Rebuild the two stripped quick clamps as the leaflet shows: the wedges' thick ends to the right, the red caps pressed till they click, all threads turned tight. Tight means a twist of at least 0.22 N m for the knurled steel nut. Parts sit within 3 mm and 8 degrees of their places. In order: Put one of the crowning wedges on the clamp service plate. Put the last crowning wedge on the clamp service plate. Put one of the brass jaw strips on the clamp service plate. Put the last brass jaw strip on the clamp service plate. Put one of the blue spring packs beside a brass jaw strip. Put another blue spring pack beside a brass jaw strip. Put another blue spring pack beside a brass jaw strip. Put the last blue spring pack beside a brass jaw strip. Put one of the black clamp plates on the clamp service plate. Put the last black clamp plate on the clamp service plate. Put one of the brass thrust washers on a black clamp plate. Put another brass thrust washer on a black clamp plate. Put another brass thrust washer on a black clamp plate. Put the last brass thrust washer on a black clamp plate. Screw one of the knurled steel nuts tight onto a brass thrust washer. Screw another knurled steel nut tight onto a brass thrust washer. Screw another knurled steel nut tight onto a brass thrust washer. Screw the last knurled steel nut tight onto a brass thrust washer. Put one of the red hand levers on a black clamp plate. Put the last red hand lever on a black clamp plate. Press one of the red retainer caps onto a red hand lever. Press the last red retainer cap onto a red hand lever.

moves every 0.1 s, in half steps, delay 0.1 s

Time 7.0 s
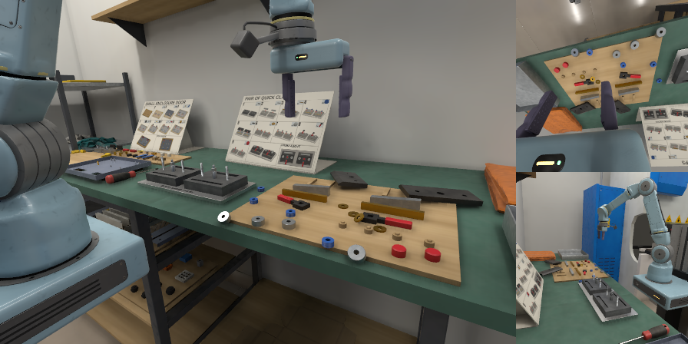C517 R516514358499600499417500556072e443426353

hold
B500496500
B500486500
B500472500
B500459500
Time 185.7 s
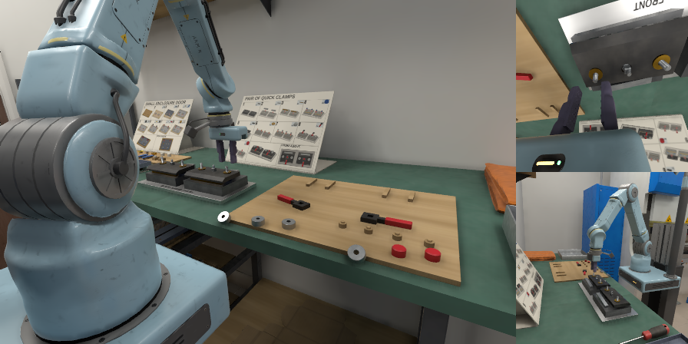C517 R477547435501600500417501555031e462437382

R500484500
R500494500
hold
hold
B500503500
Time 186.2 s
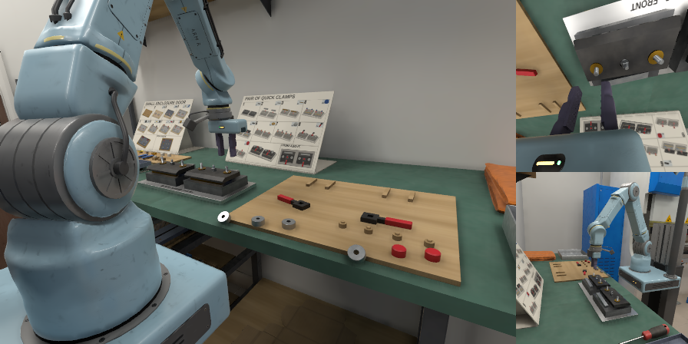C517 R477544435501600499417501555031e461435379

B499511500
B499522500
B501533500
B500544500
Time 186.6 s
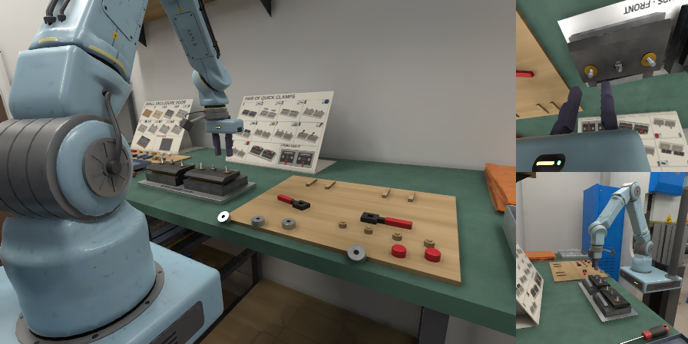C517 R473544437500600500417501555031e457435381

B499552500
B500558500
B500562500
B500564501
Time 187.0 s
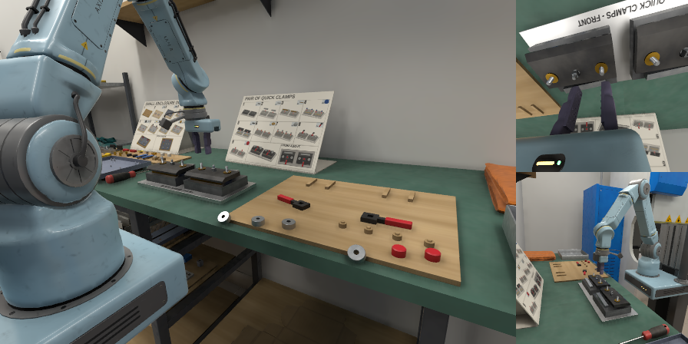C517 R455544449501600499417501555031e439435393

B500562501
B500559500
B500555500
B499547500
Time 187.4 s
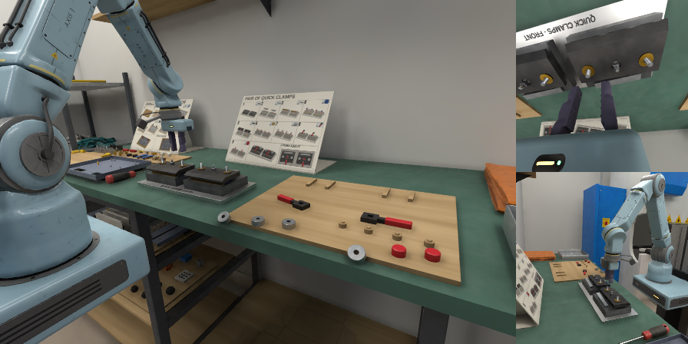C517 R432544464501600499417501555031e416435409

B500538500
B501527500
B500516500
hold
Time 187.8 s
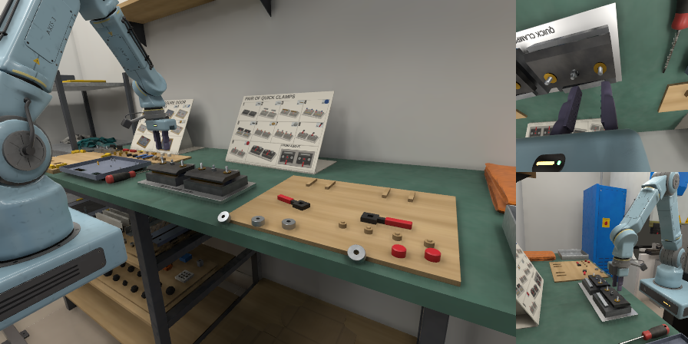C517 R418544474501600499417501555031e402435418

hold
hold
hold
hold
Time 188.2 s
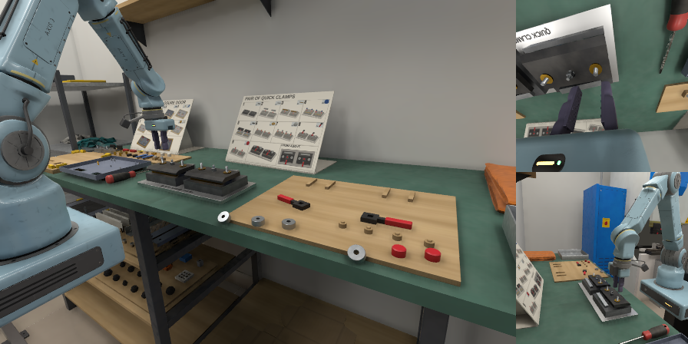C517 R417544474501600499417501555031e401435419

hold
R514500480502500498506
R530500456
R548500433505502497500
